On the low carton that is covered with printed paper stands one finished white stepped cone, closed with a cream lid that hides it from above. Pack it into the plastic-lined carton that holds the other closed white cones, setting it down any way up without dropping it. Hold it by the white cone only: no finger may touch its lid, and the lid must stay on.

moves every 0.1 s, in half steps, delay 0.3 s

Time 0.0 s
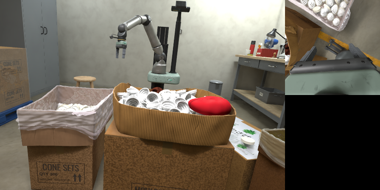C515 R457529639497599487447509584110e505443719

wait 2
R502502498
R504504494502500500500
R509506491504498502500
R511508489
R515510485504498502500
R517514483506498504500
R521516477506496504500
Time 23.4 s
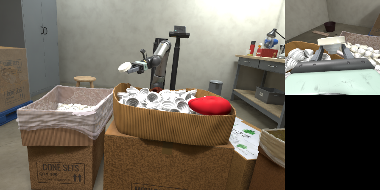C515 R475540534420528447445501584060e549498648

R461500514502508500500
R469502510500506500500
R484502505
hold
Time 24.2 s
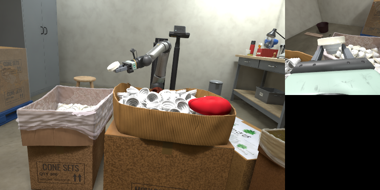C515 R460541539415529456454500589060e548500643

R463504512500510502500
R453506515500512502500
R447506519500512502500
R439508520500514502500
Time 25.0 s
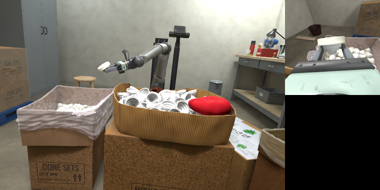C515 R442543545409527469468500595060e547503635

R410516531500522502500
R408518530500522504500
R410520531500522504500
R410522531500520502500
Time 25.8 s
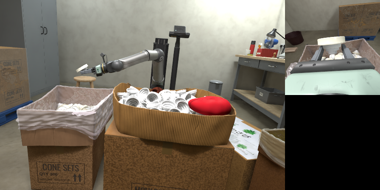C515 R403551558403524500500499600060e532516613

R418540527498514500500
R422548525498510500500
R429558520500506498500
R437566518500504496500
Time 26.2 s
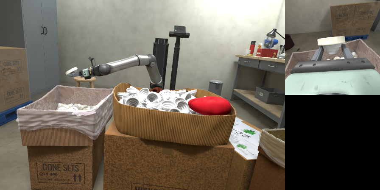C515 R383558564404524513513499599060e517527606

R445574515498502496500
R453574513498502496500
R461574510500502496500
R471574508500500496500
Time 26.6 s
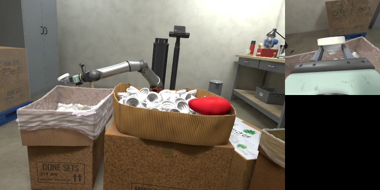C515 R368572569405526518518500598060e502538603

R478572507498500496500
R484568505498500496500
R490566503500500496500
R496560500500500496500
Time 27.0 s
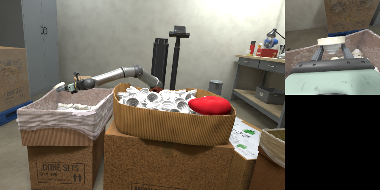C515 R360588571406529518519500598060e494548602

R500558500498500496500
R512566499498500492500
R526572496497500486500
R533562492497500484500
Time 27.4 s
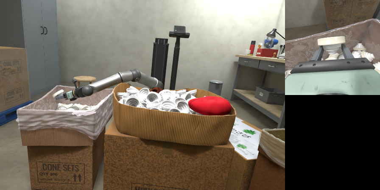C515 R358602571407532519519500598060e490556600

R530548494497500482500
R520540495495500480500
R508534500495500480500
R506522500495500480500
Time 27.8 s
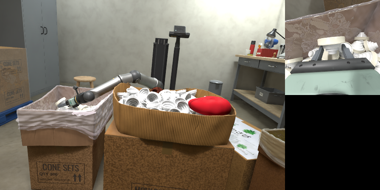C515 R364617570411541518519499598060e490558599

R510508497495500478500
R516498497497500478500
R518492497497500478500
R522484495495500480500
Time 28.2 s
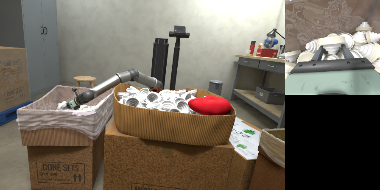C515 R366623570418555516519500598060e486556603

R524484495495500482500
R518490497497500488500
hold
R500500500
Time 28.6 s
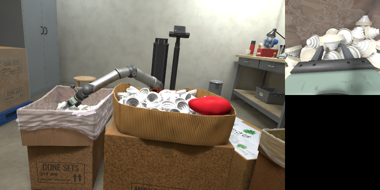C515 R371620569428568514519500598060e483550609

hold
R500498500
R508488498500500498500
R518474495500500498507
R526456494500500498500
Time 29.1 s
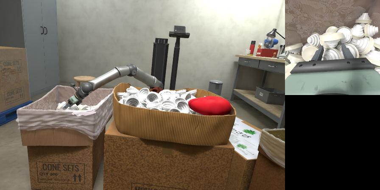C515 R372619569431571514520500598060e482548611

R530442494498500494521
R530428494498500492500
R530418496499500490522
R530414494497500488500
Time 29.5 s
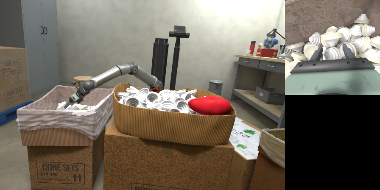C515 R376614568432572514519500598067e485544612

R524414495497500486500
R520420497499500486500
R518428497499500488500
R514440497497500490500
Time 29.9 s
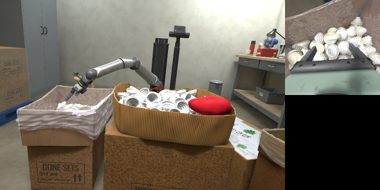C515 R383596567437577512519500598110e488535617

R510448499496500492500
R510458499498500492500
R508468498500500494500
R502482498
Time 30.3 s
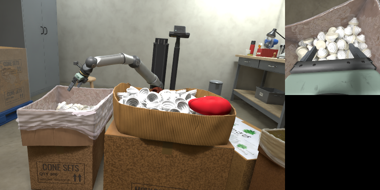C515 R387580566444582511519500598110e487533620

hold
hold
R500500500
hold
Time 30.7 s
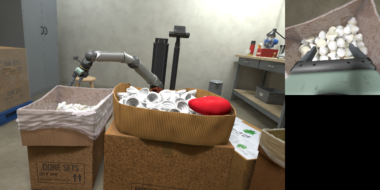C515 R388573566448585510519500598110e486534620

hold
hold
hold
hold
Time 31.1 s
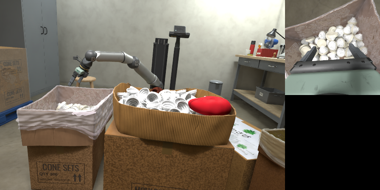C515 R388573566448585510519500598110e486534620

hold
hold
hold
hold
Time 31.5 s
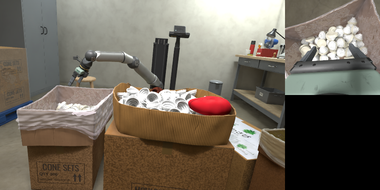C515 R388573566448585510519500598110e486534620

done
